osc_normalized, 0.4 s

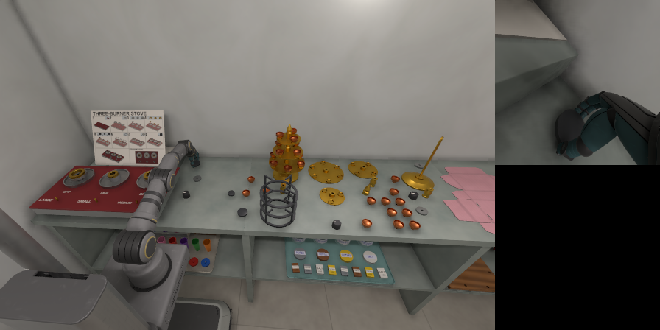R 732 24 877, 0 -1 -100, 100 -1 0, 54, tips 12 6 105, 18 72 105, 3 72 105. Base. Camera -304 -417 1678, 78 9 -61, 8 -100 -4

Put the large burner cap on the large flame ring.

[-0.014, 0.006, 0.220, 0.008, -0.008, 0.035, 0.04, 0.000, 0.000, 0.000, 0.000, 0.000, 0.000, 0.000, 0.000, 0.000, 0.000, 0.000, 0.000]
